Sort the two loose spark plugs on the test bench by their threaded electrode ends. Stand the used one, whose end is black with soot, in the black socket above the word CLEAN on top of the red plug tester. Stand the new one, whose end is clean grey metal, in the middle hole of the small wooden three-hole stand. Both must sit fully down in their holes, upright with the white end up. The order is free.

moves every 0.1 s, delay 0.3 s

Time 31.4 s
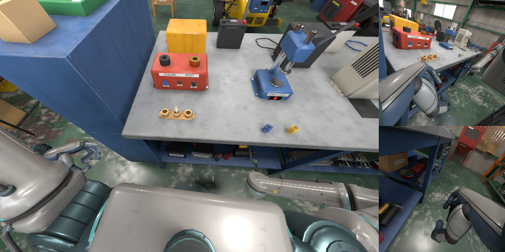C559 R596682276505596526599500483015t517524604i517571605m506537587r491531578l482533570e624577244 L422610278569556454444501417008t518471604i518433605m507464586r492468578l482468570e419516281

R500502500e500503498 L500503500
R500506500e500506499 L500506500e500506500
R500510500e500509500 L500509500e500509500
R500512500e500512500 L500512500e501512500
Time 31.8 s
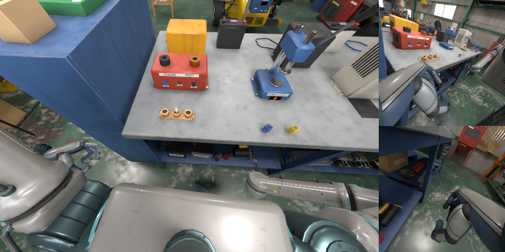C559 R596682276504597526599500483015t517524604i517571605m506537587r491531578l482533570e624577244 L422610278569556454444501417008t518471604i518433605m507464586r492468578l482468570e419516281

R500515500e500515499 L500515500e501515500
R500518500e500519499 L500518500e501518500
R500521500e500521501 L500521500e500520500
R500524500e499522504 L500524500e498523501
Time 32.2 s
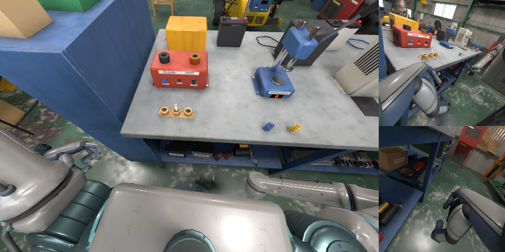C559 R596682276504597526599500483015t517524604i517571605m506537587r491531578l482533570e624576244 L422610278569556454444501417008t518471604i518433605m507464586r492468578l482468570e419516281

R500527500e498523508 L500526500e496524502
R500524500e499521505 L500524500e498522501
R499521501e500520501 L500521500e500521500
R500519500e500520499 L500519500e501520500
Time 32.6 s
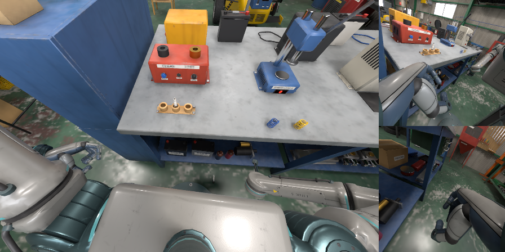C559 R596683276504596526599500483015t517524604i517571605m506537587r491531578l482533570e624576245 L422611279569556454444501417008t518471604i518433605m507464586r492468578l482468570e418516281

R500520499e500520499 L500520500e501520500
R500520500e500521499 L500520500e500520500
R500520500e500520499 L500520500e500520499
R500520500e500520500 L500520500e500520500
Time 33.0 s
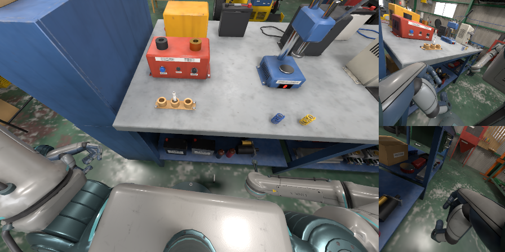C559 R596683276504597526599500483015t517524604i517571605m506537587r491531578l482533570e624577247 L422611279569556454444501417008t518471604i518433605m507464586r492468578l482468570e418516282

R500519500e500520499 L500519500e501520500
R500521500e500521500 L500520500e500520500
R500521500e500521500 L500520500e500520500
R500520500e500520500 L500520500e500520500
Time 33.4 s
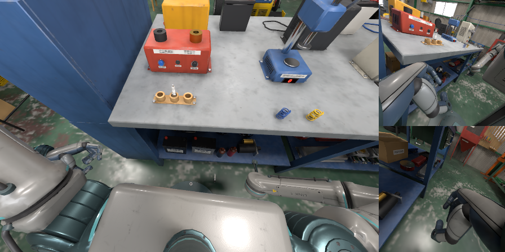C559 R596683276504597526599500483015t517524604i517571605m506537587r491531578l482533570e624577247 L422611278569556454444501417008t518471604i518433605m507464586r492468578l482468570e418516281

R500519501e500519499 L500520500e501520500
R500521500e500521501 L500521500e500521500
R500522500e500521500 L500522500e500521500
R500520500e500521499 L500521500e500521500
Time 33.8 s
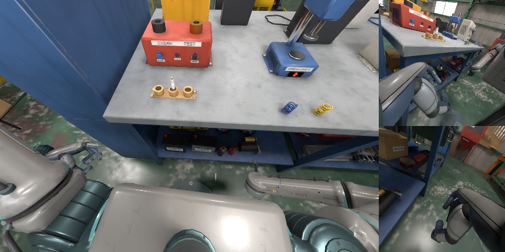C559 R596684276504597526599500483015t517524604i517571605m506537587r491531578l482533570e624577247 L422611278569556454444501417008t518471604i518433605m507464586r492468578l482468570e418516281

R500519500e500520498 L500519500e501520499
R500521500e500521500 L500521500e500521500
R500522500e500522500 L500521500e500521500
R500520500e500521499 L500520500e500520500
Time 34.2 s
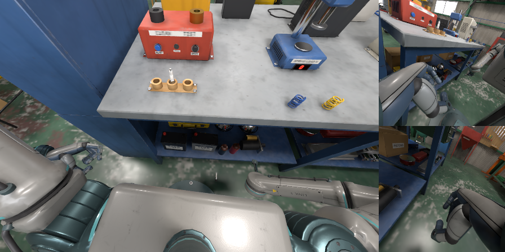C559 R596683276504597526599500483015t517524604i517571605m506537587r491531578l482533570e624578247 L422611278569556454444501417008t518471604i518433605m507464586r492468578l482468570e418518281

R500519500e500520499 L500519500e501519500
R500521500e500520502 L500521500e500521500
R500523500e500522502 L500523500e499522500
R500521500e500521499 L500521500e500521500
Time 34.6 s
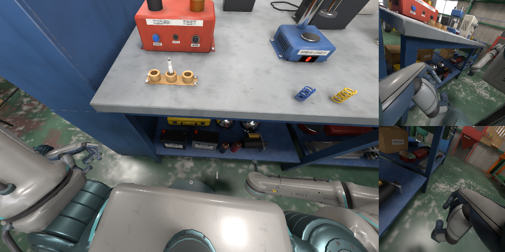C559 R596683276504597526599500483015t517524604i517571605m506537587r491531579l482533570e624577246 L422611278569556454444501417008t518471604i518433605m507464586r492468578l482468570e418516281

R500520500e500521499 L500520500e500520500
R500519500e500520499 L500519500e501519500
R500520500e500520500 L500520500e500520500
R500520500e500520500 L500520500e500520500
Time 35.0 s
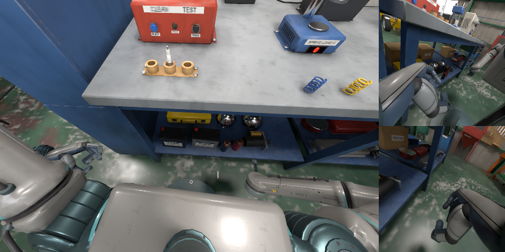C559 R596684276504597526599500483015t517524604i517571605m506537587r491531578l482533570e624577247 L422611278569556454444501417008t518471604i518433605m507464586r492468578l482468570e418516281

R500520500e500520500 L500520500e500520500
R500519500e500520499 L500519500e501520500
R500520500e500520499 L500520500e501520500
R500521500e500521501 L500522500e500521500
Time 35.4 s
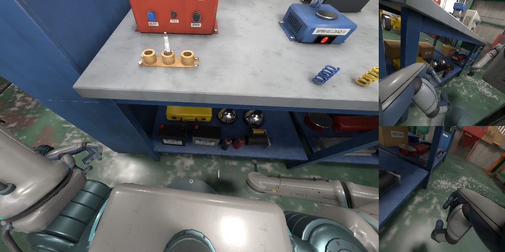C559 R596684276504597526599500483015t517524604i517571605m506537587r491531578l482533570e624577247 L422611278569556454444501417008t518471604i518433605m507464586r492468578l482468570e418516281

R500522500e500522501 L500522500e499521500
R500521500e500521500 L500521500e500521500
R500520500e500520498 L500519500e501520500
R500519500e500520498 L500519500e501519499
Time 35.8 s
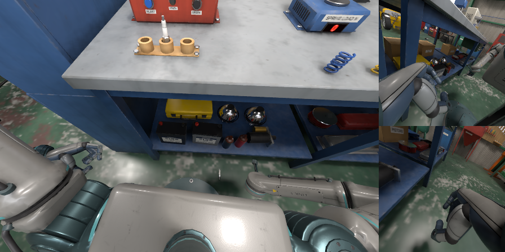C559 R596683276504597526599500483015t517524604i517571605m506537587r491531578l482533570e624576247 L422611278569556454444501417008t518471604i518433605m507464586r492468578l482468570e418516281

R500517500e501520496 L500518500e502519499
R500515500e502519491 L500515500e504517498
R500512500e501515493 L500512500e503513498
R500509500e500509498 L500508500e501509499
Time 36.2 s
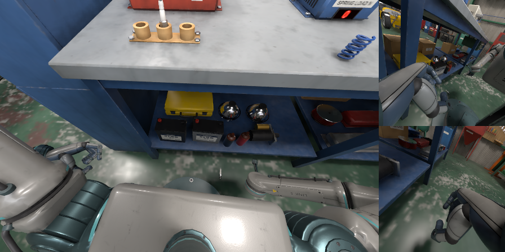C559 R596683276504597526599500483015t517524604i517571605m506537587r491531578l482533570e624577246 L422611278569556454444501417008t518471604i518433605m507464586r492468578l482468570e418516281

R500505500e500505501 L500505500e499505501
Le499502501
hold
hold
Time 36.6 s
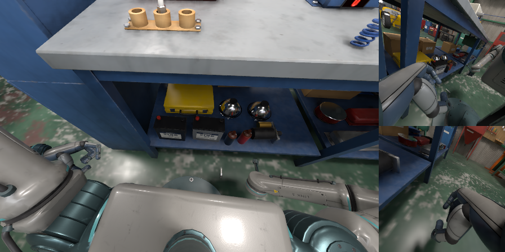C559 R596682276504597526599500483015t517524604i517571605m506537587r491531578l482533570e624577244 L422609278569556454444501417008t518471604i518433605m507464586r492468578l482468570e419516281

R500501500 L500502500
R500505500e500504502 L500505500e500505500
R500511500e500511501 L500511500e500511500
R500517500e500517500 L500517500e500517500
R500522500e499520505 L500522500e498521501
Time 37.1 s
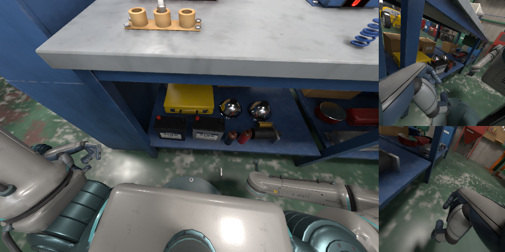C559 R596682276504596526599500483015t517524604i517571605m506537587r491531579l482533570e624578244 L422610278569556454444501417008t518471604i518433605m507464586r492468578l482468570e419516281

R500526500e498522509 L500526500e496524502
R500524500e499521505 L500524500e498522501
R500521500e500521501 L500521500e500521500
R499520500e500521499 L500519500e501520499
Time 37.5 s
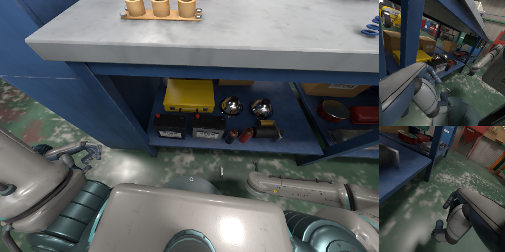C559 R596683276504597526599500483015t517524604i517571605m506537587r491531578l482533570e624578245 L422610279569556454444501417008t518471604i518433605m507464586r492468578l482468570e418517281

R500521500e500521499 L500520500e501521500
R500520500e500521499 L500520500e500520500
R500520500e500520500 L500521500e499520500
R500520500e500520501 L500521500e500520500
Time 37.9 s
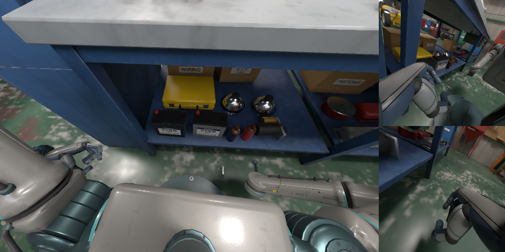C559 R596683276504597526599500483015t517524604i517571605m506537587r491531578l482533570e624578247 L422611278569556454444501417008t518471604i518433605m507464586r492468578l482468570e418517281

R500521501e500521500 L500521500e500521500
R500520500e500521499 L500520500e501520500
R500520500e500520498 L500519500e501520500
R500519500e500520499 L500519500e501520500
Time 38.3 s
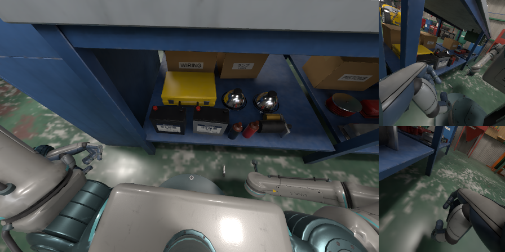C559 R596683276504597526599500483015t517524604i517571605m506537587r491531578l482533570e624578247 L422611278569556454444501417008t518471604i518433605m507464586r492468578l482468570e418517281

R500517500e501520495 L500517500e502519498
R500512500e502516491 L500512500e504514497
Re501508493
hold
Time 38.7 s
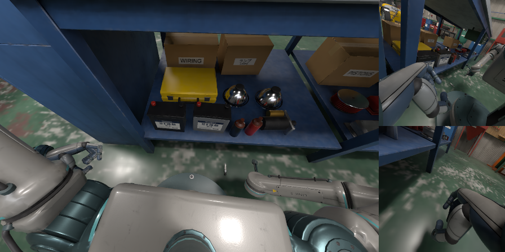C559 R596683276504597526599500483015t517524604i517571605m506537587r491531578l482533570e624578246 L422611278569556454444501417008t518471604i518433605m507464586r492468578l482468570e418517281

hold
hold
hold
R492503502
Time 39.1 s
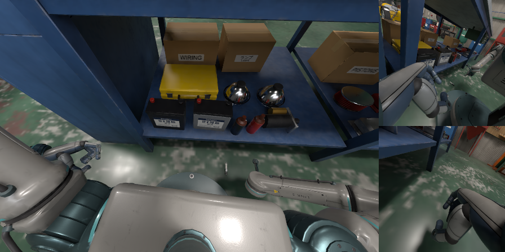C559 R596682276504596526599500483015t517524604i517571605m506537587r491531579l482533570e624577244 L422609278569556454444501417008t518471604i518433605m507464586r492468578l482468570e419516281

R484505504
R476508506
R470510508499500500500
R463514509
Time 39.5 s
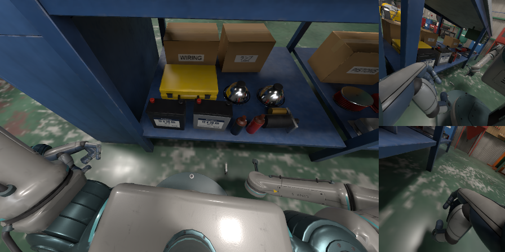C559 R595682277504596526599500483015t517524604i517571605m506537587r491531579l482533570e624578247 L422609279569556454444501417008t518471604i518433605m507464586r492468578l482468570e419516281

R460518510
R462522510e468531535
R466525509e471531524
R472525507
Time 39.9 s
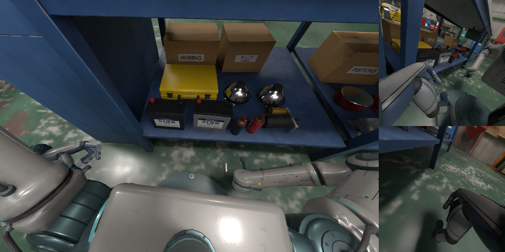C559 R582687280505597525599500483015t517524604i517571605m506537587r491531579l482533570e615584268 L422610278569556454444501417008t518471604i518433605m507464586r492468578l482468570e419516281

R478524505500501501500
R483522504
R487519503
R491514503
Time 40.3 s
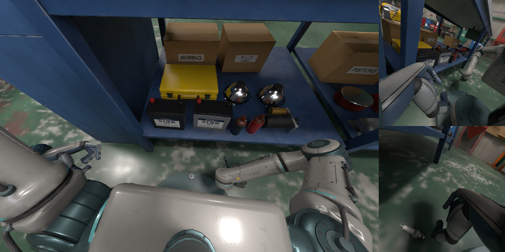C559 R567697284505597525599499483015t517524604i517571605m506537587r491531579l482533570e602597281 L422610278569556454444501417008t518471604i518433605m507464586r492468578l482468570e419516281

R494510502
R497506501
hold
hold
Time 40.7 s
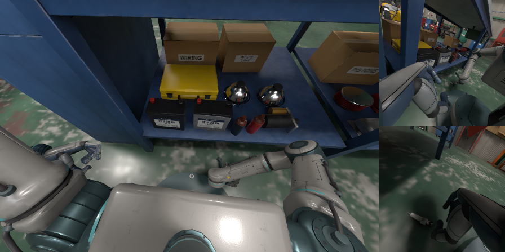C559 R561705285505597525598500482015t517524604i517571605m506537587r491531579l482533570e596604283 L422610278569556454444501417008t518471604i518433605m507464586r492468578l482468570e419516281

hold
hold
R501505507t500502500i500498499r500500499
R502510514t500505499i501495498m500499497r500499497l501499498
R503514520500499500500t500502500i500498499m500500499r500500499l501500500
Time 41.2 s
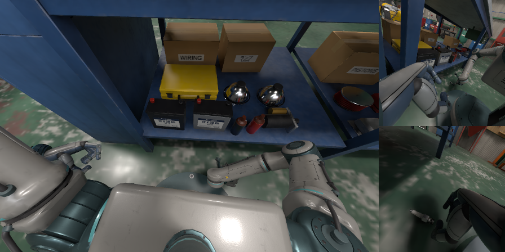C559 R560707286504597525598500482015t517524604i517571605m506537587r491531579l482533570e595605283 L422610278569556454444501417008t518471604i518433605m507464586r492468578l482468570e419516281

R504517523t501504499i501495499m500499497r500499497l501499498
R503519520500499500500t500499501i500501501m500500502r500500501l500500502
R502518513
R501515507l500501502
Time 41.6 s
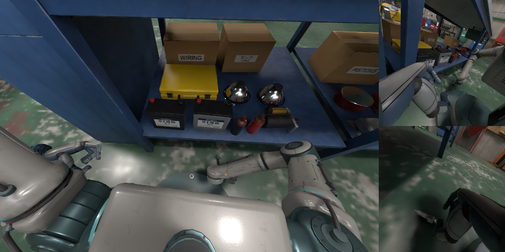C559 R561710291505597525598500483010t517527603i518568604m506536585r492531577l482532569e593606283 L422610278569556454444501417008t518471604i518433605m507464586r492468578l482468570e419516281

R500511503
R500507501500499500500t500499500
hold
hold
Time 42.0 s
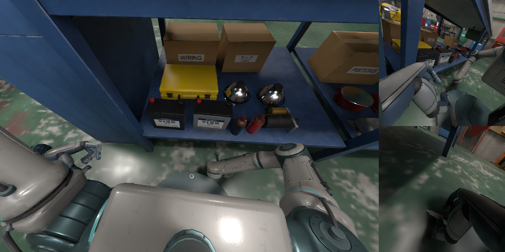C559 R562718297505597525599500483011t517527604i518568605m506536587r492531578l482532570e590610283 L422610278569556454444501417008t518471604i518433605m507464586r492468578l482468570e419516281

hold
R500501500
R500503500
R500504500e501504496
R500504500
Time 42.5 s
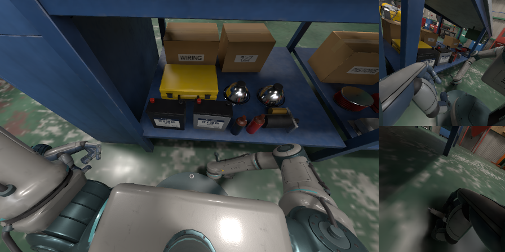C559 R562720297504597525599500484011t517526604i518569605m506536587r492531578l482532570e590611283 L422610278569556454444501417008t518471604i518433605m507464586r492468578l482468570e419516281

R501504500
R500499500m500501501
hold
R500500500
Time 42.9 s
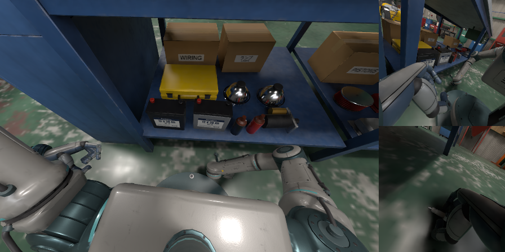C559 R562721297504597525599500484011t517526604i518569605m506535586r492531578l482532570e590612282 L422610278569556454444501417008t518471604i518433605m507464586r492468578l482468570e419516281

hold
hold
hold
R500499501492500501500
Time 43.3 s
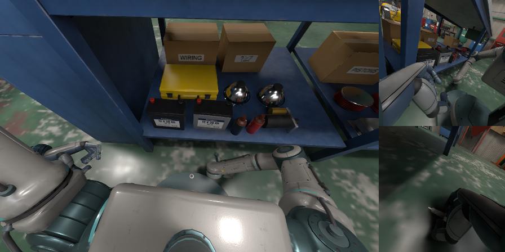C559 R562721297504597525599500484012t517526604i518569605m507536586r492531578l482532570e590612282 L422610278569556454444501417008t518471604i518433605m507464586r492468578l482468570e419516281

R500499501484501503500
R500498502482501503500
R500499501482500503500
R500500501482500504500
R499501501483500504500
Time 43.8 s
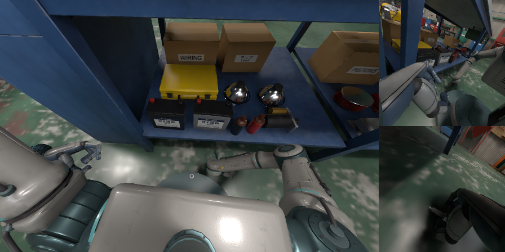C559 R562721297503599514599500484012t517526604i518569605m507536587r492531578l482532570e590611282 L422610278569556454444501417008t518471604i518433605m507464586r492468578l482468570e419516281

R499500501489500502500
hold
hold
hold
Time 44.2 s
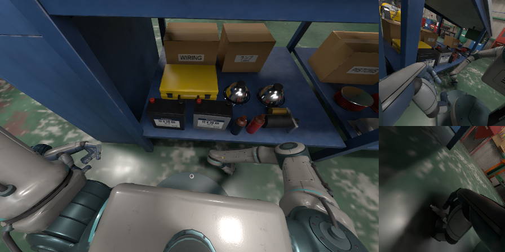C559 R562721297498599488599500483012t517526604i518569605m507536587r492531578l482532570e590609284 L422610278569556454444501417008t518471604i518433605m507464586r492468578l482468570e419516281

R500501500
R500502500
R500503500
R500504500
R500504500
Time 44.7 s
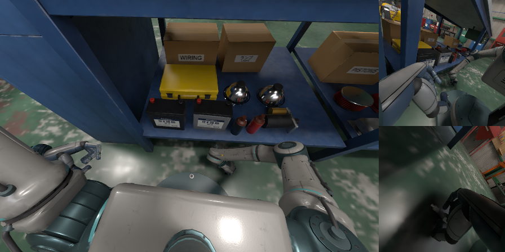C559 R562721297497599484599500483012t517526604i518569605m507536587r492531578l482532570e589609284 L422610278569556454444501417008t518471604i518433605m507464586r492468578l482468570e419516281

R500500500
hold
Ri499501501
R500500500
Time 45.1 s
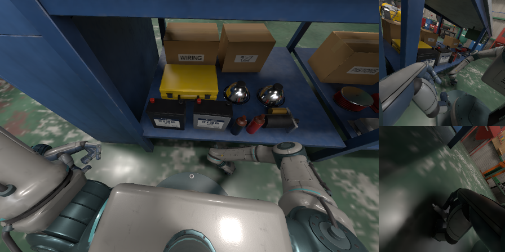C559 R562722297498599485599500483012t517526604i518569604m507536587r492531578l482532570e588610284 L422610279569556454444501417008t518471604i518433605m507464586r492468578l482468570e419516281

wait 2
Rt500505500i500496500
hold
R500500500i501495500
Ri501495499
Rt500501500i501495499
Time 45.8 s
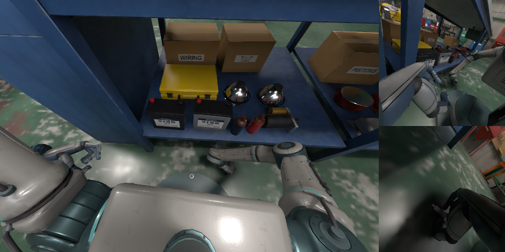C559 R562722297498599485599500483009t517528604i517568605m507536587r492531578l482532570e589610284 L422610278569556454444501417008t518471604i518433605m507464586r492468578l482468570e419516281

Rt500502500i500495499
Rt500502500i500495499
Rt500503500i500495499
Rt500503500i501495499
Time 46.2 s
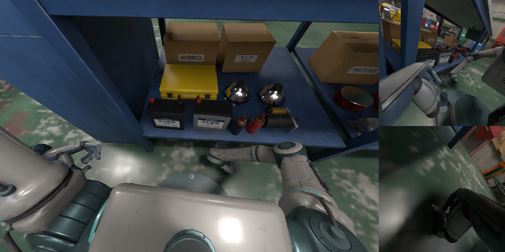C559 R562722297497599485599500483004t517531604i518563605m507536587r492531578l482532570e589610284 L422610278569556454444501417008t518471604i518433605m507464586r492468578l482468570e419516281

Rt500500499i500499499
Rt501502498i501498498m500499499r500500498l501500499
Rt501505497i501496497m500498496r500499496l501499496
Rt501506497i501495497l502499496
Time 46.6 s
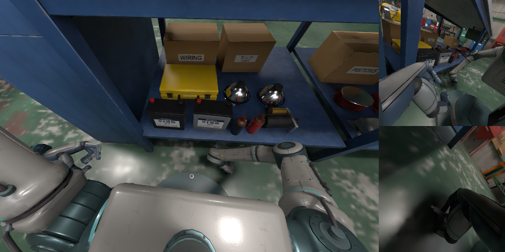C559 R562722297497599485599500483000t517534605i519558604m507536587r492531578l482532570e589610284 L422610278569556454444501417008t518471604i518433605m507464586r492468578l482468570e419516281

Rm500498496r500499496l502499496
Rt500505498i501493497m500498496r500499496l502500496
Rm500498496r500499496l501499496
Rt500505497m500499496r500499496l501499496
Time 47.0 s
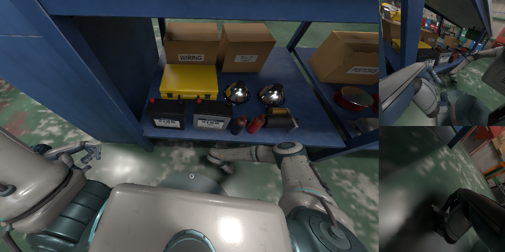C559 R562722297497599485599500483000t518535604i519558603m507535584r492530576l482531567e589610284 L422610278569556454444501417008t518471604i518433605m507464586r492468578l482468570e419516281

Rm500499496r500499496l500499496
Rm500499496r500499496
Rm500499496r500499496l500500498
Rm500499496r500499496l500501498
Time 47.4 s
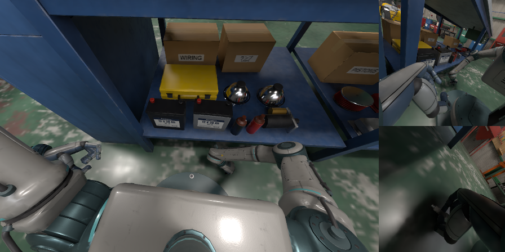C559 R562721297497599485599500483000t518536604i519558604m507533579r492529571l484530562e589610284 L422610278569556454444501417008t518471604i518433605m507464586r492468578l482468570e419516281

hold
Rm500500497r500500497l500501498
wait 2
R501499499500493500500m500501498r500501498
R502498498500486500500
R502498497500484500500
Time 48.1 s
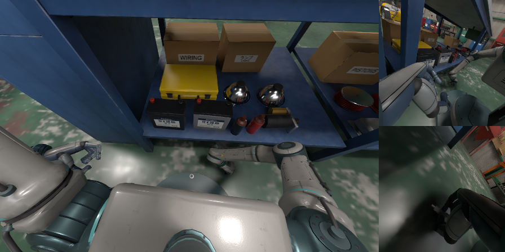C559 R562721297497599485599500483000t518536604i519558604m507532572r492528565l483531557e589610284 L422610278569556454444501417008t518471604i518433605m507464586r492468578l482468570e419516281

R502499498500483500500
R502499499500483500500
R502499498500483500500
R502500498500484500500
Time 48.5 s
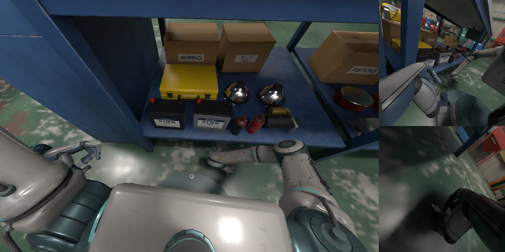C559 R563721296500599484600500503000t518536604i519558604m507533570r492529564l483531556e589608285 L422610278569556454444501417008t518471604i518433605m507464586r492468578l482468570e419516281

R502500498500484500500
R502500498501484500500
R502500498500483500500e502498500
R502501498500484500500
